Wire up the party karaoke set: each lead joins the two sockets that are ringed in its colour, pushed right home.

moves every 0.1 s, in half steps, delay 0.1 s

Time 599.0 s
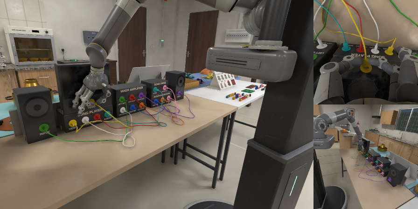C519 R422578464482597518432501427013t500481658i530594677m500517660r470593676e502442431

R496498506498500498500t500521486m500466475
R496500506504500506500r500501500
Rm500465475
Rt500521486
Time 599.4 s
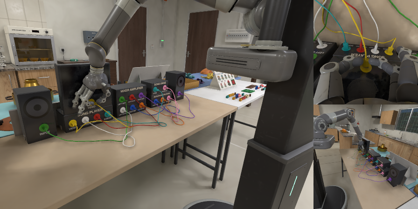C519 R422578464482597518432501426013t500482658i530594677m500518660r470593676e502442431

hold
hold
R494498508500500498500
R492496508498500498500
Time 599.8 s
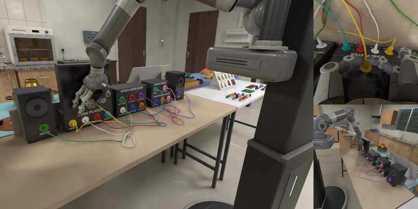C519 R422578464482597518432501426013t500482658i530594677m500518660r470593677e502442431

R491498511498498500500
R489500511500498500500
R487498511500498500500
R485496511500496500500
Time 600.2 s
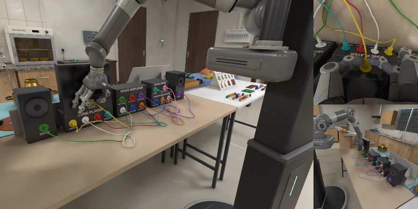C519 R422578464483597517434501425013t500482658i530594677m500518660r470593677e502443433

R483498511
R483500511502496502500
R479498511
R477496513500496502500
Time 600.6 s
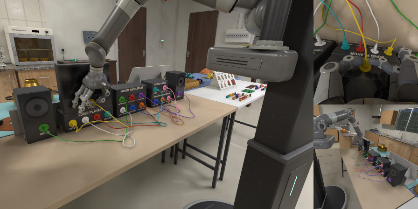C519 R421578465482597516436501423013t500482658i530594677m500517660r470593677e502443434

R475496513
R473498512500496502500
R471496512
R469496512
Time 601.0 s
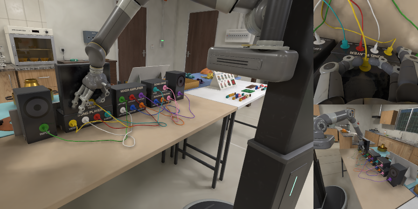C519 R421578465482597516438501422013t500481658i530594677m500517660r470593677e502444435

R471496510
hold
hold
R473496512
hold
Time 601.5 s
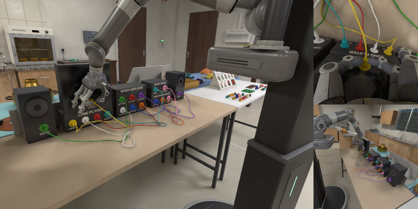C519 R420578465482597515439501421013t500481658i530594677m500517660r470593677e502444435

hold
R478496509500500500500t500512494m500481490r500501500
R486498507t500501500m500499500r500501500
R492500504t500498500m500501500r500500499
R498500504t500497500m500502500r500501500
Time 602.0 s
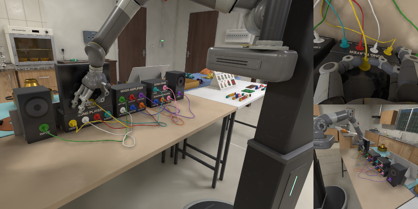C519 R420578465482597515439501421015t500480658i530594677m500518661r470592677e502444435

R500500502t500496500m500503500
R502500500t500494500i500509496m500506499r500507497
R506500496500504502500t500496500i500517491r500523487
R509502489502506504500t500498500i500522486m500503499r500525485
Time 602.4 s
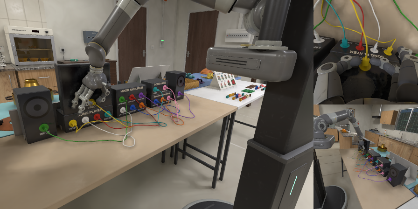C519 R421578465481597515439501421024t500475658i530599675m500523661r470596676e503443435

R507504488507510514500i500519487r500519487
R503508490513514523500i500513490m500499500r500512490
R504508492515516523500i500507494
R502506492513514521500i500503497r500505496
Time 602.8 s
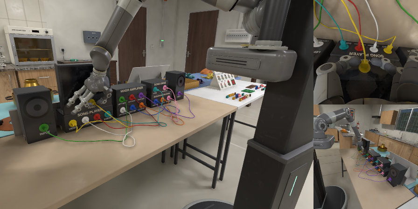C519 R422579464473594522434498425027t500474658i530621660m500524660r470620661e502440427

R500502496509506514500i500505496
hold
hold
Ri500501499
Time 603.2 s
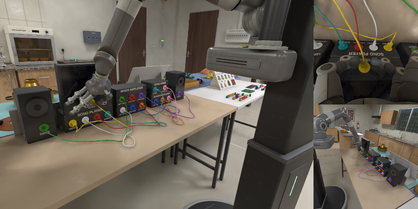C519 R422579463465589529430496429026t500474658i530624657m500523660r470625657e501440416

hold
hold
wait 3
R502500502
R502502504502502500500t500504500m500496500
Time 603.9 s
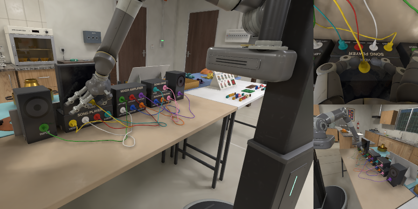C519 R422579463466589529430496429026t500474658i530625657m500523660r470625657e501441416

Rt500505500m500495500
R500500500500500500500m500495500
Rt500504500m500495500
Rt500503500m500496500
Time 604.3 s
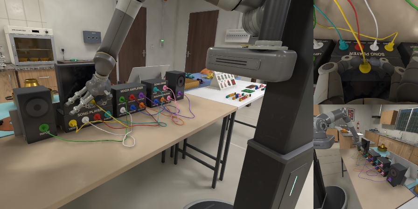C519 R422580463466589530429497430018t500478658i530625657m500519660r470625657e501441415

Rt500503500
Rt500500499m500498499
Rt500505497i500496503m500491496r500495504
Rt500501499i500499500m500498499r500499500
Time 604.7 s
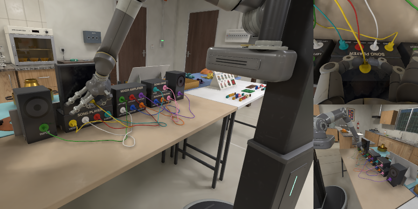C519 R422580463466589530429497429011t500481658i530625657m500515660r470625657e501441415

R498500502t500505498i500496503m500493497r500496503
R494498504t500500501i500503498m500504502r500503497
R494498506r500503498
R492496508t500499502m500506503
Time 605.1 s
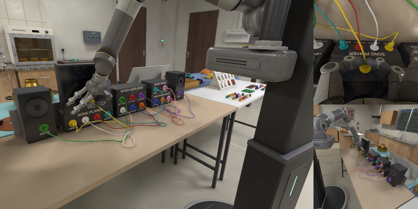C519 R422580463466589530429497430004t500483656i530622659m500510658r470621659e501441416

R491496511
R489496513
R485496515
R483496519t500499502
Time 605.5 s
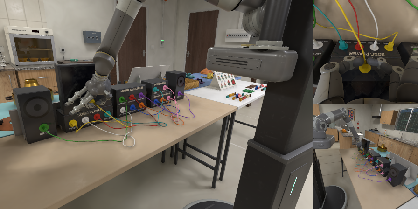C519 R421580463466589530429497430008t500483657i530625657m500514660r470625657e501441416

R481494521m500502501
R477490523t500499503
R477490525m500499500
R478488529t500498504m500499500
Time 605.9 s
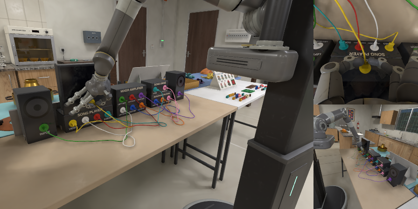C519 R421580463467589530429497430009t500484656i530625657m500516660r470625657e501442416

Rt500497505
Rt500496505
R476494527t500495506
R476496529
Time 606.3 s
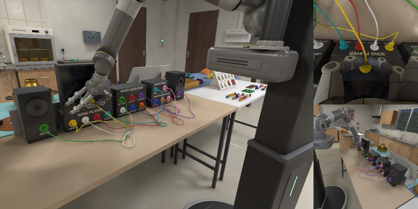C519 R421580463467589530429497430006t500485656i530625657m500515660r470625657e501442417

Rt500494506
Rt500493507
R476494529
Rt500492508
Rt500491508
R476496527
R478496527t500486508m500504500
R481496523t500480507m500509500
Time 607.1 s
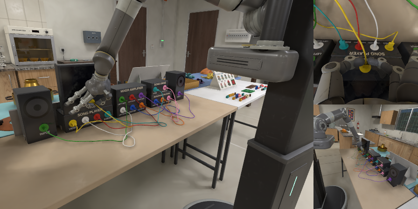C519 R421579463467589530429497430007t500485657i530625657m500515660r470625657e501442416

R487498519t500478507
R495500518500500500500t500479506m500505500
R501502516t500481506
R508506498498500498500t500498499
